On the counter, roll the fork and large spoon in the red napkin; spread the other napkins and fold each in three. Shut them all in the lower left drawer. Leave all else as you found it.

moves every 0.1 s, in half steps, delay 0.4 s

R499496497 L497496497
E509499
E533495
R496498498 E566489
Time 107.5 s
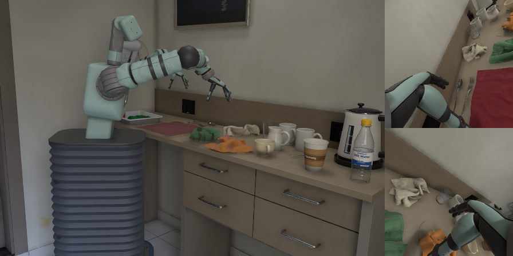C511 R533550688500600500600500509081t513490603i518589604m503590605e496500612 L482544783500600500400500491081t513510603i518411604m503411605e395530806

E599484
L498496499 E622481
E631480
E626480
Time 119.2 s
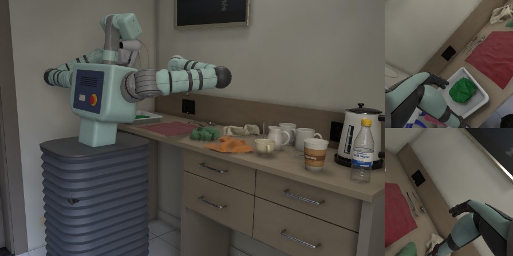C511 R502544714522595523552469580081t513490603i518589604m503590605e530521630 L397544779500600500428500431081t513510603i518411604m503411605e315530743

R500500479495510504500e502504499
R501498489
hold
hold
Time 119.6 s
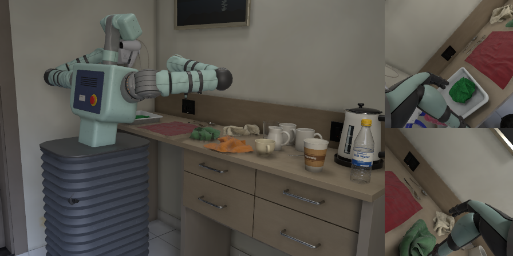C511 R502546705514598514568480570081t513490603i518589604m503590605e531521628 L397544779500600500428500431081t513510603i518411604m503411605e315530743

hold
hold
hold
R498496494
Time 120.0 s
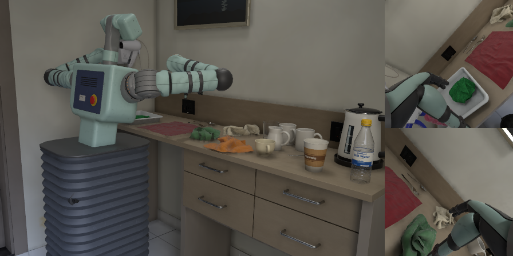C511 R503547703513598512572483568081t513490603i518589604m503590605e531522628 L397544779500600500428500431081t513510603i518411604m503411605e316530743

hold
R499496496
R500496497
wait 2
R500506497e502486496 L500506497e500502500
R502524499e503472492 L502522499e500514500
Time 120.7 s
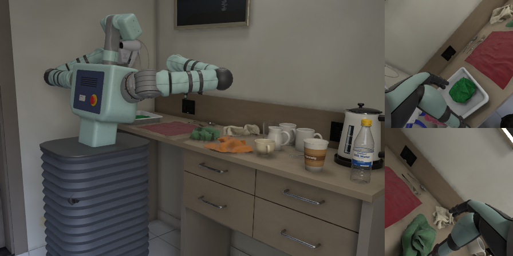C511 R502546702513598512572483568081t513490603i518589604m503590605e531521628 L397544779500600500428500431081t513510603i518411604m503411605e316530743

R502542499500500503500e505480493 L502538499498500501500e501528502
R502546499e504494499 L502546499e503536500
R502542499e505502503 L502542499e503540500
R500536497e505508506 L500536497e504544502
R499534496e504510507 L499534496e504546502
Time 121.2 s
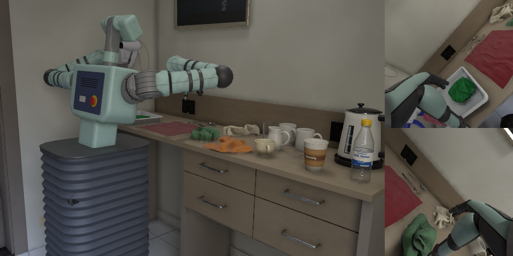C511 R503549702513598511572483568081t513490603i518589604m503590605e531518627 L397547779500600500428500431081t513510603i518411604m503411605e315532742

R498526494e502504506 L498528494e503540500
R496512493502500499500e498496501 L496512493502500499500e503530500
R498496494e496488498 Le503512500
hold
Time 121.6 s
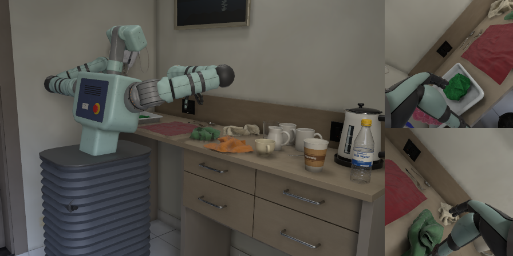C511 R503561703512599511572484568081t513490603i518589604m503590605e533519628 L398559779499600499428499431081t513510603i518411604m503411605e316544742

L499496496
hold
hold
Le507506508
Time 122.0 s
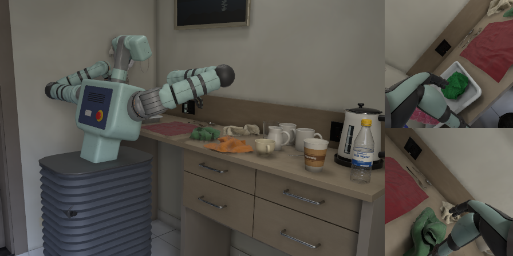C511 R503564702513598512572483568081t513490603i518589604m503590605e532517627 L397562779500600500428500431081t513510603i518411604m503411605e316548742

Le509524513
Le516536521
Le522544523
Le528546526
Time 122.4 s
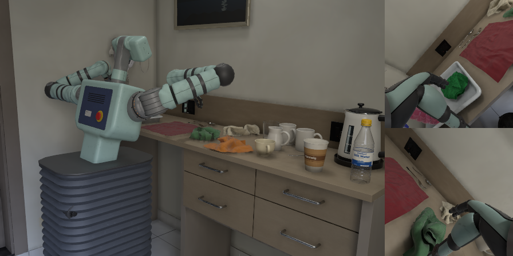C511 R502564702512598512572483568081t513490603i518589604m503590605e532517627 L397561779500600500428500431081t513510603i518411604m503411605e316548742

L500496497e529544525
Lt500498501i500502501m500502500e531540523
L506498498t500493501i500507501m500508500
L516500497t500489501i500511501m500512500
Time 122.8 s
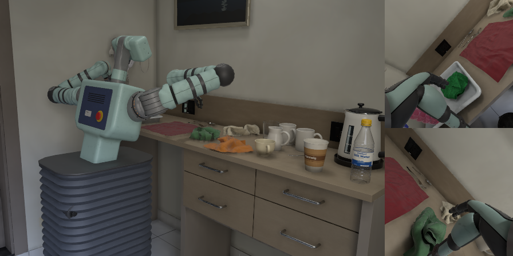C511 R502564702512598512572483568081t513490603i518589604m503590605e532517627 L397561779500600500428500431081t513510603i518411604m503411605e320558746

L531500499t500488500i500512500m500512500
L545504500500502500500t500488500i500511500m500512500e525482526
L562508502502504499500t500488500i500511500m500512500
L576510503502504499500t500487500i500512500m500512500
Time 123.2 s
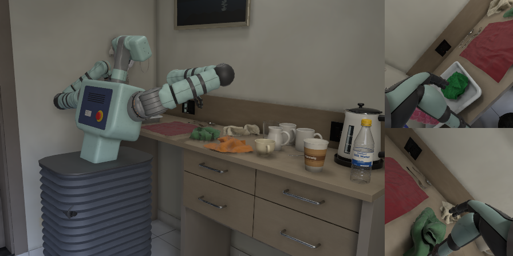C511 R502564702512598512572483568081t513490603i518589604m503590605e532517627 L398562779500600500428500431081t513508604i518414605m503413605e324563749

L584510502t500493500i500508500
L585510500502504499500t500491499m500502499
L582510500500504497500t500501500m500501500e546430529
L576508503500502497500t500497500i500503500m500503500e552446529
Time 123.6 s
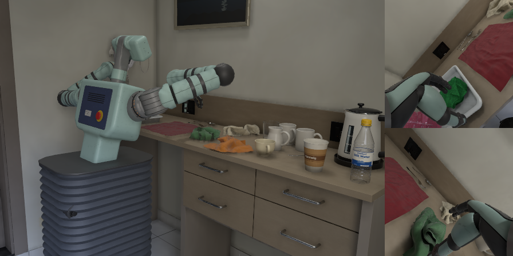C511 R502564702512598512572483568081t513490603i518589604m503590605e532517627 L410564780500600500426500432049t513492605i518430606m503430605e331555756

Re501504502 L575508507500502497500t500492499i500507499m500504500e567496540
L582508506500504497500t500501500i500501500m500501500e586544550
L586510502t500498500i500502500m500501500e600560548
L588512501502504499500t500502500i500498500m500501500e601554537
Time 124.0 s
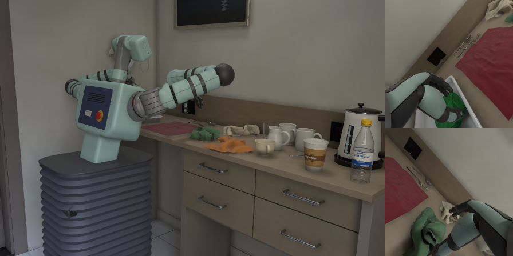C511 R503564702512598512572483568081t513490603i518589604m503590605e532517627 L426566780499600500425499434036t513484604i518436605m504435605e338543761

L588510501502506499500
L585510500
L585510500500504497500
L586510502
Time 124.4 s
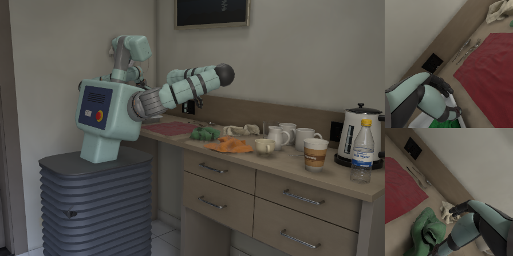C511 R502564702512598512572483568081t513490603i518589604m503590605e532517627 L446570782499600499424499435031t513483604i518439605m504438605e360550772

L586512502502504499500
L586512502502504499500
L585512503502504499500
L584512502
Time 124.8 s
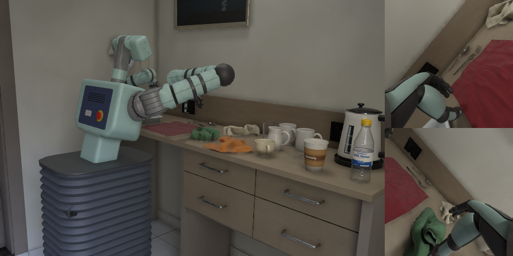C511 R503564702512598512572483568081t513490603i518589604m503590605e532517627 L465572783499600499422499438031t513483604i518439605m504439605e380555775

L582516503500502497500
L577524507502504499500
L573532511
L567540513
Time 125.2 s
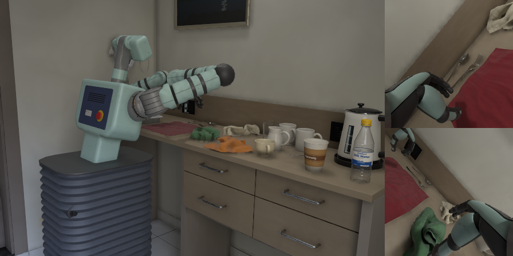C511 R503564702512598512572483568081t513490603i518589604m503590605e532517627 L482575785499600500420499439031t513483604i518438605m504439605e394558774

L554542514
L543536513
L532526509
L520516504
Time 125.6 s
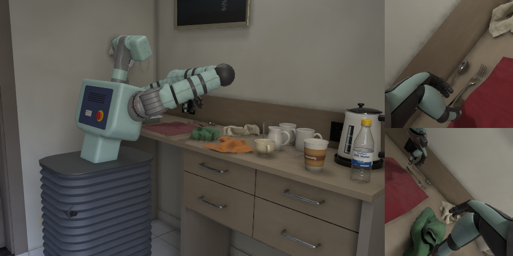C511 R503564702512598512572483568081t513490603i518589604m503590605e532517627 L499581787499600500419499441031t513483604i518438605m504439605e410560769

L508508501
hold
hold
hold
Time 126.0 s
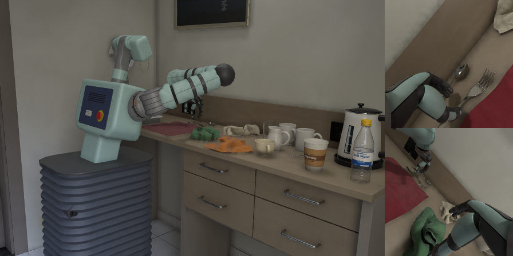C511 R503564702512598512572483568081t513490603i518589604m503590605e532517627 L510589791499600500419499441031t513483604i518438605m504439605e420562763

hold
hold
L497494497
L496492495
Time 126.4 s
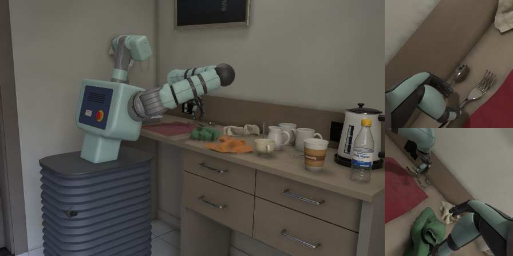C511 R503564702512598512572483568081t513490603i518589604m503590605e532517627 L511590791500600500419500441031t513483604i518438605m504439605e421562763

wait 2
L497498500
L497502500t500496500i500504500m500505500
L497506497
L497510497i500504500
L496514498t500498500i500501500m500501500
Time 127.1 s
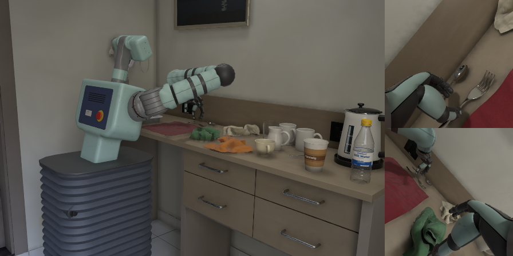C511 R503564702512598512572483568081t513490603i518589604m503590605e532517627 L511590790500600500419500441031t513483604i518438605m504439605e420562763

L496516498t501489498i500507499m500503499
L496516498t500501500i500499500m500499500
L497514497t500493499i500505499m500503499
L497514497t499504502i500498501m500499501
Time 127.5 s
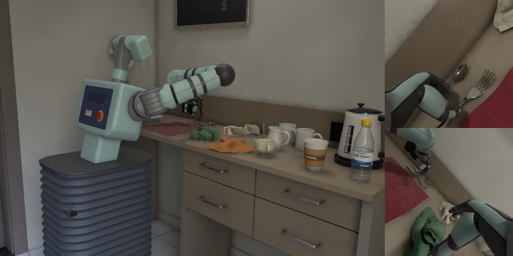C511 R503564702512598512572483568081t513490603i518589604m503590605e532517627 L511592790500600500419500441023t513479604i518442605m504443605e420563763

L497512500t499503501
L497508500
Lt500502500i500499500
L497498497
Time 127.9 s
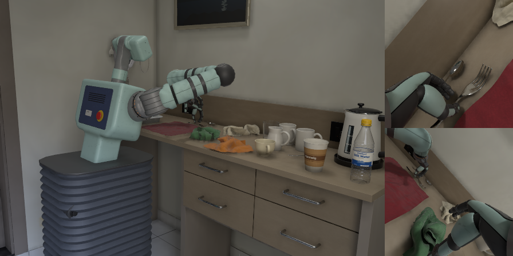C511 R503564702512598512572483568081t513490603i518589604m503590605e532517627 L511596790500600500419500441018t513475603i518444605m504444605e420565763

hold
hold
Lt500497500i500503500m500503500
Lt500495500i500505500m500505500
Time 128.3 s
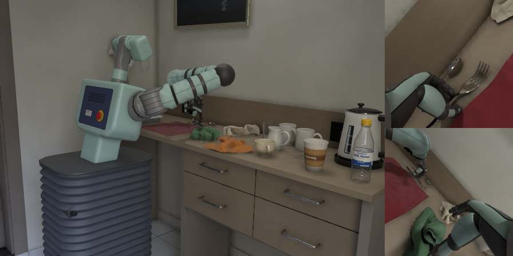C511 R503564702512598512572483568081t513490603i518589604m503590605e532517627 L510598790500600500419500441022t512478604i518444606m504444605e419566763

Lt500495500i500505500m500506500
Lt500495500i500505500m500506500
Lt500496500i500505500m500506500
Lt500496500i500505500m500506500
Lt500496500i500506500m500506500
Lt500499500i500506500m500501499
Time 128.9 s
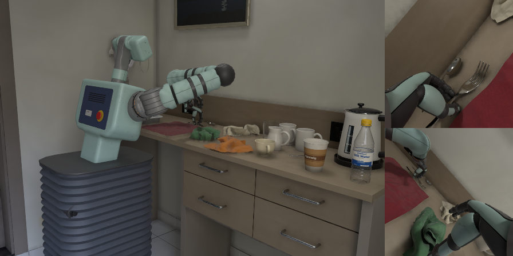C511 R503564702512598512572483568081t513490603i518589604m503590605e532517627 L510598790500600500419500441014t513474604i518447605m504448606e419566763

Lt500498500m500502499
Lt501492497i500504498m500503498
Lt501485495i499507496m500506498
Lt502482493i499509495m500506497
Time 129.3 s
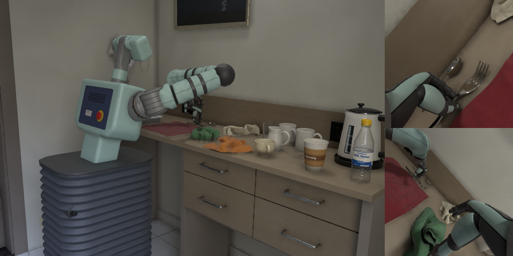C511 R503564702512598512572483568081t513490603i518589604m503590605e532517627 L510598790500600500419500441005t513471605i518453606m504454606e419566763

hold
Li499507497m500504498
hold
Lt502492497
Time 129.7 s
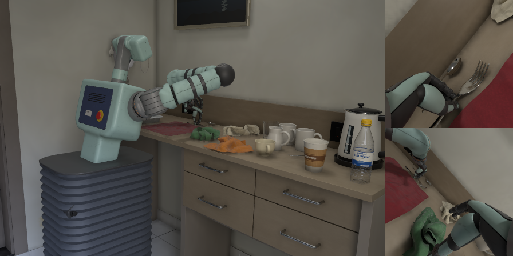C511 R503564702512599512572483568081t513490603i518589604m503590605e532517627 L510598790500600500419500441003t513470605i518455606m503454606e419566763

Lm501503499
Lt503491497
L497490497
L497482497i500509496
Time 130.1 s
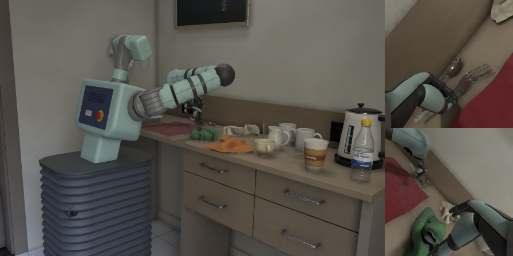C511 R503564702512598512572483568081t513490603i518589604m503590605e532517627 L510598790500600500419500441000t512462602i517457604m503459604e419566763

L495476497m500504498
L495474497
L496472495
L496474495
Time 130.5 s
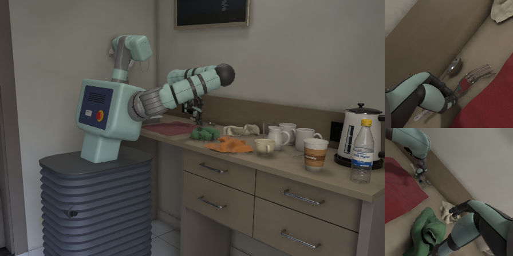C511 R503564702512599512572483568081t513490603i518589604m503590605e532517627 L510598790500600500419500441000t512461602i517458604m504458604e419566763

L496476495t503494498i500506498
L496480495t502499499i500503499m500502499
L497486497t502500500i500502499
Lm500502500
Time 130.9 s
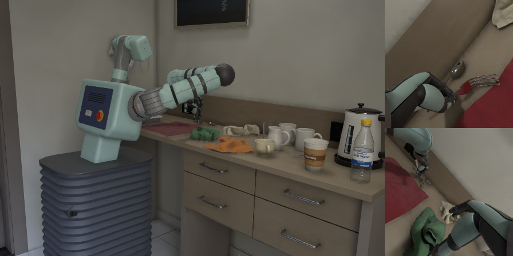C511 R503564702512598512572483568081t513490603i518589604m503590605e532517627 L510593790500600500419500441000t511461602i517459604m503458604e419564764

hold
Lt502498500
hold
L496496498499500498500
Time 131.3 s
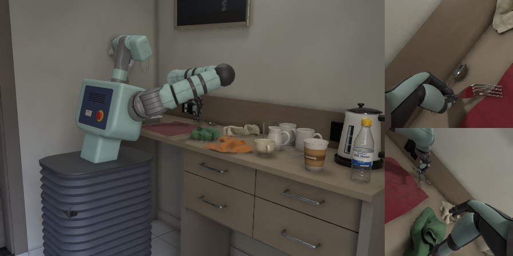C511 R503564702512598512572483568081t513490603i518589604m503590605e532517627 L510589790500600500419500441000t511462602i518458604m503458604e419563764

L496496498497500497500
L496496498495498494500
L496494498492498494500
L496492498489498491500
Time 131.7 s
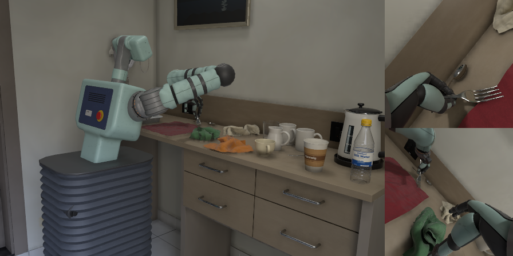C511 R503564702512599512572483568081t513490603i518589604m503590605e532517627 L510590790500600500419500441000t511463603i518458604m503459605e419563764

L496492498487498488500
L494494500485498489500
L494494500484498487500
L496494498484496487500
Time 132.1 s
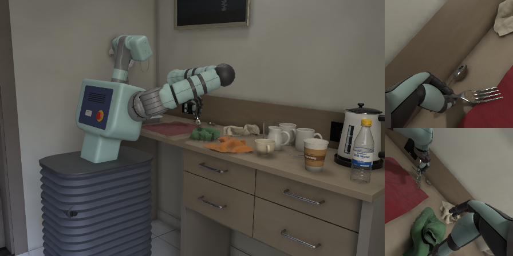C511 R503564702512598512572483568081t513490603i518589604m503590605e532517627 L509589789504600495420500440000t511462603i518458604m503459605e417564765

L496492498484496487500
L494492500484498487500
L494492500484498487500
L493494498485498489500
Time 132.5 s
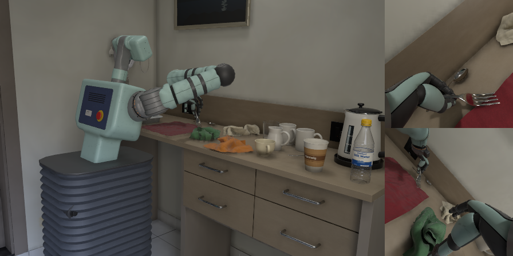C511 R503564702512598512572483568081t513490603i518589604m503590605e532517627 L509589789512598485421501439000t511462603i518458604m503459605e415565766

L495494497485496486500
L488496492487496488500
L481494484489496491500
L471496475493494495500
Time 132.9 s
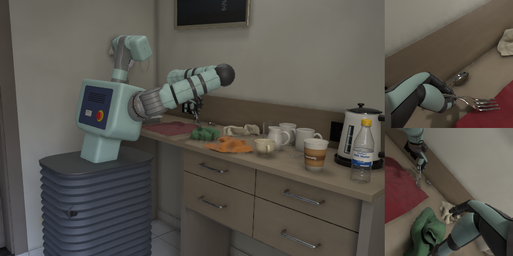C511 R503564702512598512572483568081t513490603i518589604m503590605e532517627 L509587789523593472422500437000t511462603i518458604m503459605e411568766

L464496468497492497500
L460496463497492497500t502497499i499504499
L457496460497492500500t502495498i499505498m501503498
L457498460497492500500t503494498i499506498
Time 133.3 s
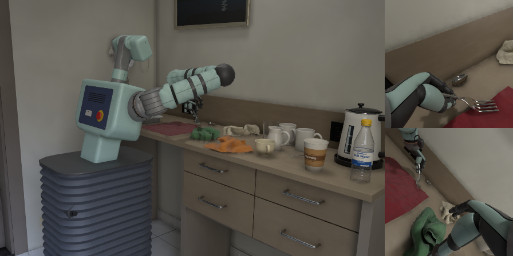C511 R503564702512599512572483568081t513490603i518589604m503590605e532517627 L507587787530589465424500435000t511462603i518458604m503459605e407571767

L457498463499492498500t503492497i499507497m501504498
L457498463499492498500t503491496i499508497m500504498
L457498460497492500500t503489495i499509496m500505497
L457498460497492500500
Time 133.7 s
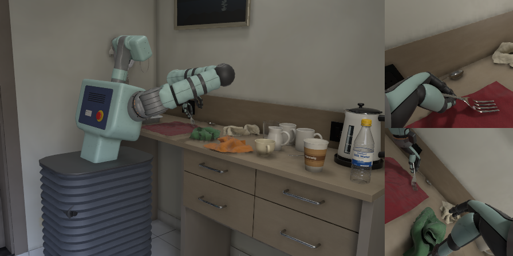C511 R503564702512599512572483568081t513490603i518589604m503590605e532517627 L497587779535587466429500429000t511462603i518458605m503459605e394575769

L459498462499494498500t503490496
L459498462499494498500
L459496462497492500500
L460496463497492500500
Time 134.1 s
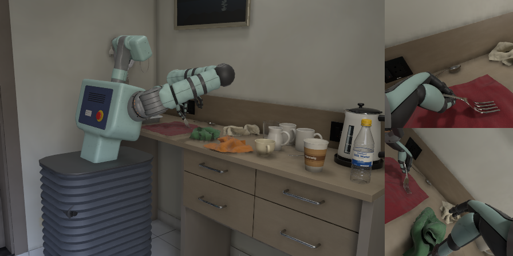C511 R503564702512599512572483568081t513490603i518589604m503590605e532517627 L488587771538586467434501425000t511461602i517458605m503459605e385577770

L461498465499492498500
L467498471499494498500
L475496477497496500500t503493497i500507497m501504498
L484496485t503494498
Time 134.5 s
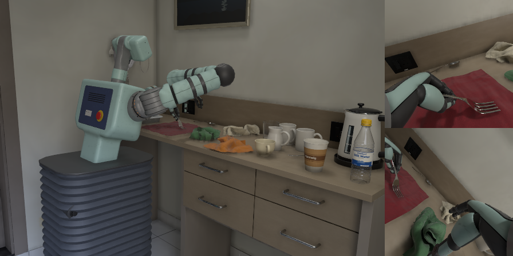C511 R503564702512599512572483568081t513490603i518589604m503590605e532517627 L480587763541586469438501421000t511461602i517458605m503459605e378577770

L491498489500498500500t502499500i500503499m500502499e500508497
hold
hold
hold
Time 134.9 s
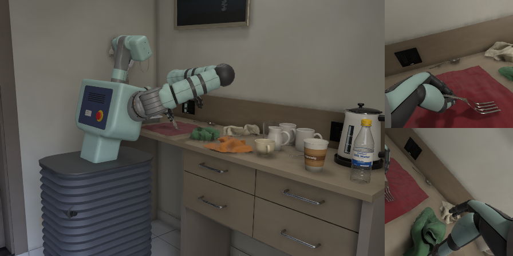C511 R503564702512598512572483568081t513490603i518589604m503590605e532517627 L473587757544585470442500418000t511461602i517458605m503459605e372577769

Lt502497499
L497496497
L495496494
L491496492500498500500
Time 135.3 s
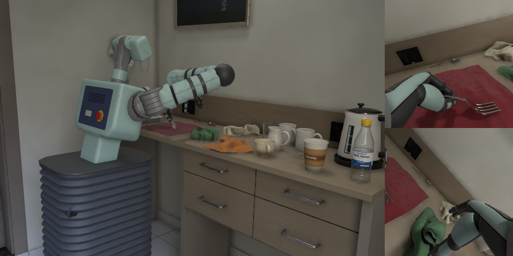C511 R503564702512599512572483568081t513490603i518589604m503590605e532517627 L472588756544585470443500418000t511462603i518458605m503459605e372578769

L485496489500496500500
L481494487500494500500
L478494484500494500500
L480496483501494502500
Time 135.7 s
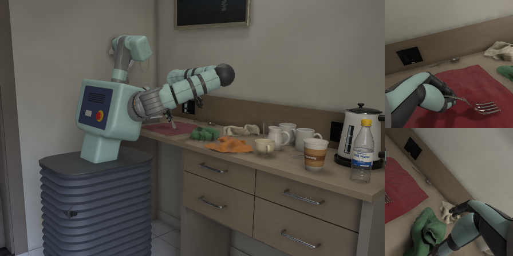C511 R503564702512598512572483568081t513490603i518589604m503590605e532517627 L471587755544585470444500417000t511462603i518457605m503459605e371577769

L483500486503496503500
L487506491502500506500
L490512495505502509500
L496518498508504512500
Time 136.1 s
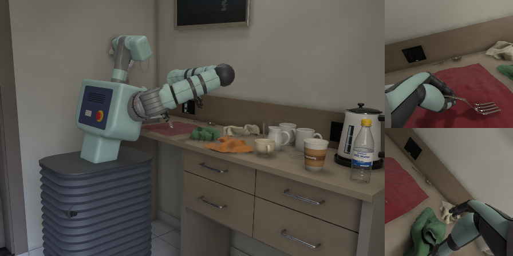C511 R503564702512598512572483568081t513490603i518589604m503590605e532517627 L467587753545585472447500415000t511462603i518457605m503459605e369576769

L499520498508504512500
L496518498508504512500
L496518498508506512500
L497518500506506510500
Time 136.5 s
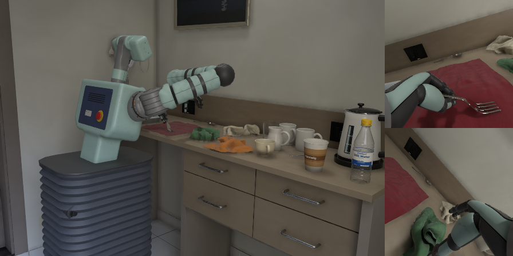C511 R503564702512598512572483568081t513490603i518589604m503590605e532517627 L465590752541588475447500415000t511462603i518457605m503459605e368576769

L497514500505502509500
L499508498505502506500
L499500498
L497498497500500500500
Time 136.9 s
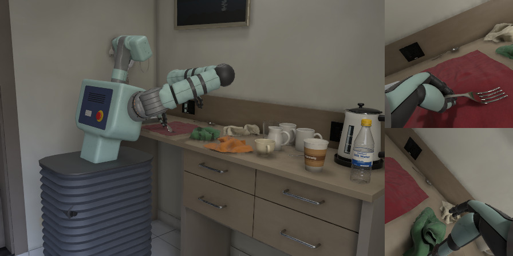C511 R503564702512598512572483568081t513490603i518589604m503590605e532517627 L464596752531593479443500418000t511462603i518457605m503459605e370576769

hold
hold
hold
Lt502502500i500499500m500497500
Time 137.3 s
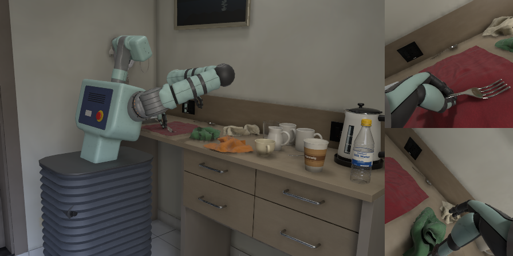C511 R503564702512598512572483568081t513490603i518589604m503590605e532517627 L464597752528594481443500418000t511462603i518457605m503459605e371576770

Lt501511501i500491500m500488501
Lt501517502i501489500m500486501
Li501486500m500487500
Li499490501m500491500
Li499494500
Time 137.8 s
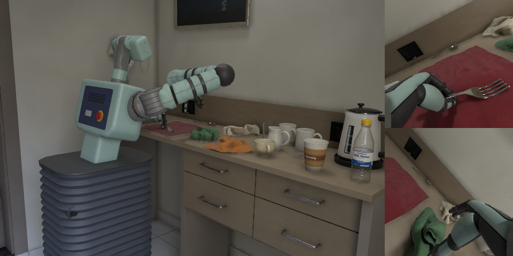C511 R503564702512598512572483568081t513490603i518589604m503590605e532517627 L463597752528594481443500418000t512463603i518457605m503457605e371576769

hold
hold
hold
hold
